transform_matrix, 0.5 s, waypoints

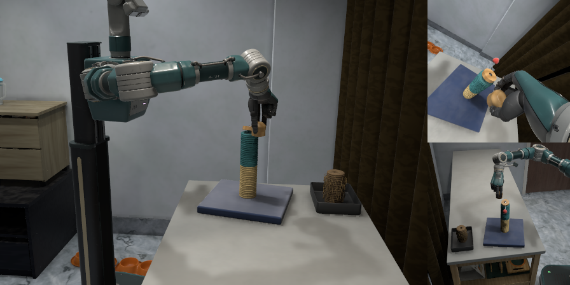R 567 -101 280, 1 0 -100, 6 100 1, 35, tips 15 20 124, 24 69 125, 6 72 125, -10 43 56, -22 42 51. Base. Camera 817 -1363 574, -29 92 -26, 95 30 1
matrix: -0.998 0.063 0.014 0.567 0.063 0.998 0.004 -0.101 -0.014 0.005 -1.000 0.280; gripper: 0.035; thumb: 0.015 0.020 0.124; index: 0.024 0.069 0.125; middle: 0.006 0.072 0.125; ring: -0.010 0.043 0.056; little: -0.022 0.042 0.051
base: 0.000 0.000 0.000

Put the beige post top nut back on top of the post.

matrix: -0.694 -0.720 0.009 0.528 -0.720 0.694 0.006 -0.042 -0.010 -0.002 -1.000 0.306; gripper: 0.020; thumb: 0.017 0.051 0.115; index: 0.022 0.055 0.121; middle: 0.006 0.055 0.120
